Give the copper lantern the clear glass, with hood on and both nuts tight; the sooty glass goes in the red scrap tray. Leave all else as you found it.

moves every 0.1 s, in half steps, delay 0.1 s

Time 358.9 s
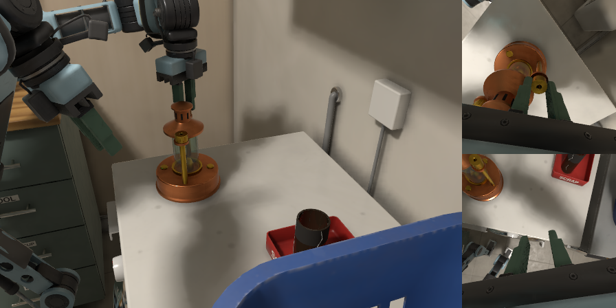C531 R452572372541591511567478429031e416528290 L470594450501600500565500576027e433554516

L500500500500390500500e498490502
L500502500500384500500
L500500500500384500500
L500498500498384500500
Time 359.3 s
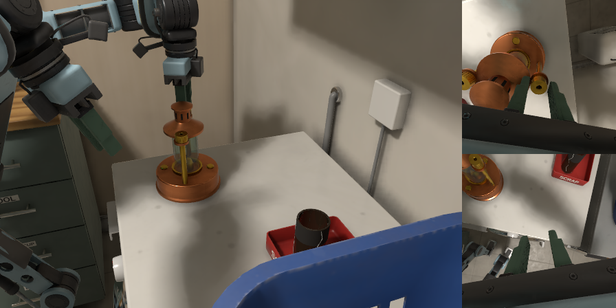C531 R452572372541591511567478429031e416529290 L470594450501600500504500600030e433553516

L500500500498384502500
L500500500500384502500e498488500
L500500500500382500500
L500500500500384500500
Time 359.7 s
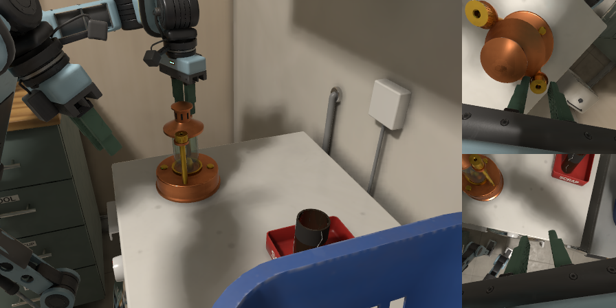C531 R452572372541591511567478429031e416529290 L470594450501600500425501566030e433552517

L500502500500384502500
L500500500500384500500
L500500500500384500500e496484503
L500498500500384500500
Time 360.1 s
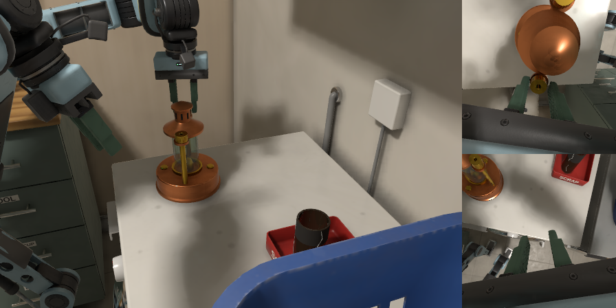C531 R452572372541591511567478429031e416529290 L470594450501600500401501485030e433551517

L500498500500382500500
L500500500498382500500
L500502500498382500500
L500500500500384502500
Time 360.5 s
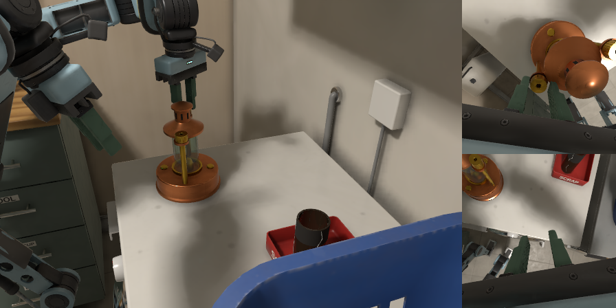C531 R452572372541591511567478429031e416529290 L470594450501600500449500414030e432548517

L500500500500384502500e498482498
L500500500500382500500
L500498500500384500500
L500500500500384502500
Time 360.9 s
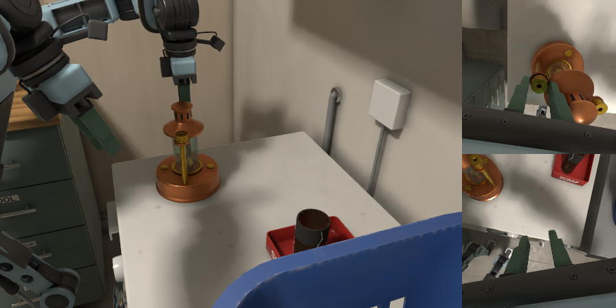C531 R452572372541591511567478429031e416529290 L470594450501600500533499406030e431545517

L500500500500382502500
L500500500500382500500
L500500500500384500500e498484500
L500500500500392500500
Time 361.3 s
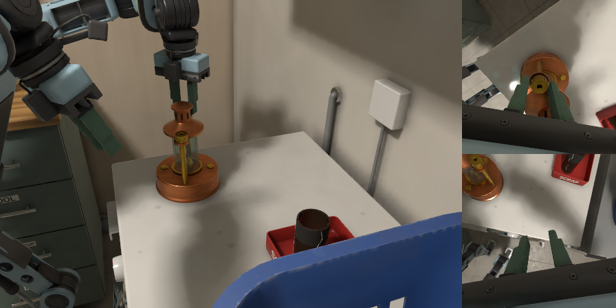C531 R452572372541591511567478429031e416529290 L470594450501600500594499466030e431544517

L500500500500434500500
L500500500500478500500
hold
hold
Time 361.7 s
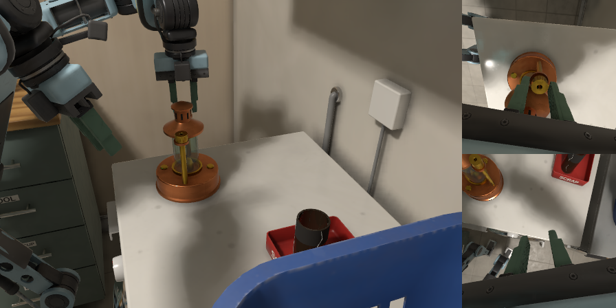C531 R452572372541591511567478429031e416529290 L470594450501600500598499517030e431541517

L500500500500548500482
L500500500500598500500
L500500500500616500500
L498500500500616500500e502508500
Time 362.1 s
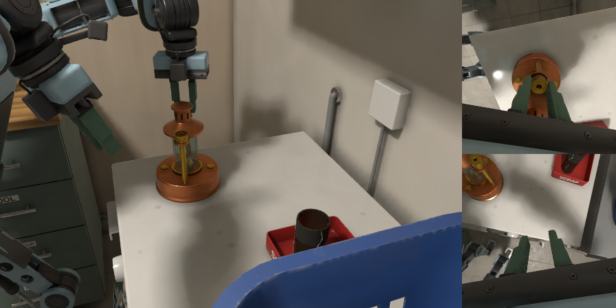C531 R452572372541591511567478429031e416529290 L470594450501600500598499482024e431543517

L498500500500616500500
L498500500500616500500
L498500500500616500500
L498500500500618498500
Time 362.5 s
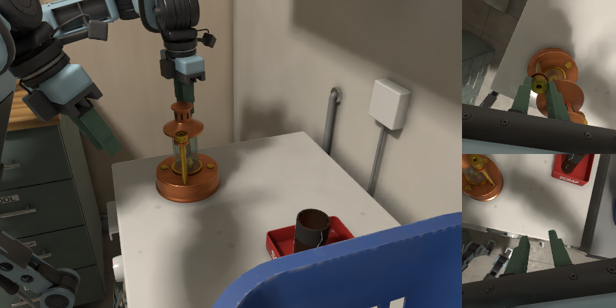C531 R452572372541591511567478429031e416528290 L470594450501600500549499413024e432545517

L498500500500618498500e500506502
L498500500500616500500
L498500500500616500500
L498500500500616500500
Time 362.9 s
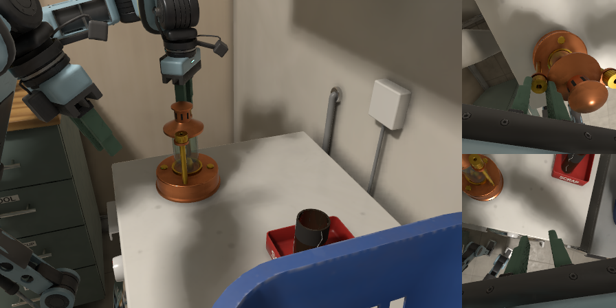C531 R452572372541591511567478429031e416529290 L470594450501600500464500407024e432548517

L498500500500616498500
L498500500500616498500e500506502
L498500500500618498500
L498500500502618498500
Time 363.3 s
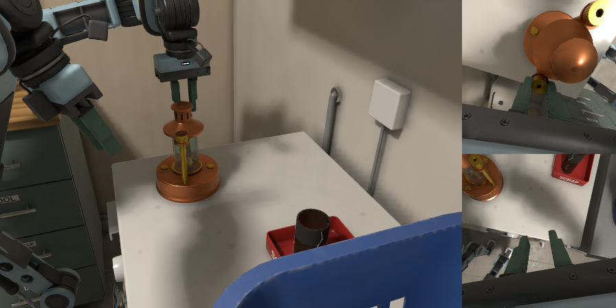C531 R452572372541591511567478429031e416529290 L470594450501600499405500468024e432550517

L498500500502616498500
L500500500500616498500e500502500
L500500500500616498500
L500500500500616498500
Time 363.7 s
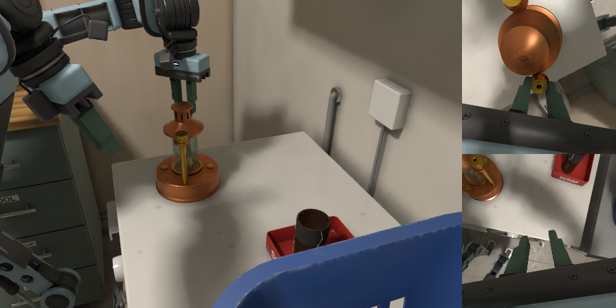C531 R452572372541591511567478429031e416529290 L470594450501600500415501553024e433551516

L500500500500618498500
L500500500500618498500
L500498500500616500500
L500498500500614500500e498502502
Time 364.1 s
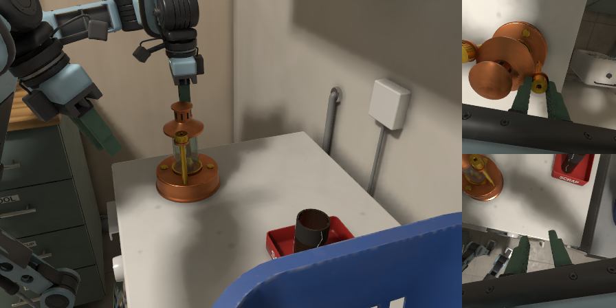C531 R452572372541591511567478429031e416529290 L470594450501600500488500599024e433553516

L500498500500616500500
L500498500500602500510
L500498500500518500507
L500500500500432500500
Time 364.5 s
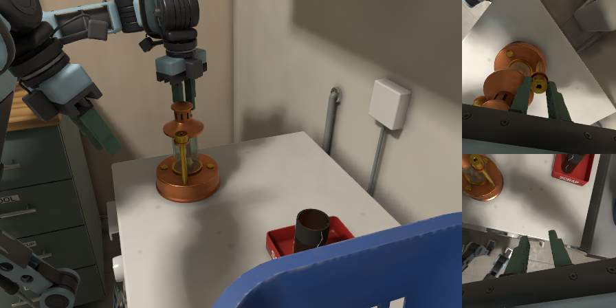C531 R452572372541591511567478429031e416528290 L470594450501600500565500576032e433554516

L500502500500390500500e498490502
L500500500500384500500
L498500500498384500500
L498500500498384500500
